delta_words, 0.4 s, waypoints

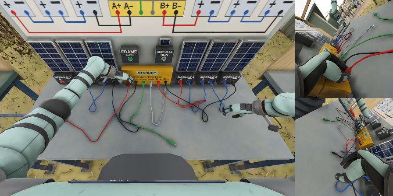R 409 542 277, 6 99 13, -91 0 42, 26, tips 12 20 104, 18 58 105, 3 58 105. L -116 549 484, 21 97 13, -98 21 0, 8, tips 12 -28 104, 16 -49 105, 4 -49 104. Base. Head 0 54. Camera 631, 0 82 57, 100 0 0

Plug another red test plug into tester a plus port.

R close 1t500500500 L left 1 away 4 tipaway 0 open 1t500501500i500499500m500499500 B500500500
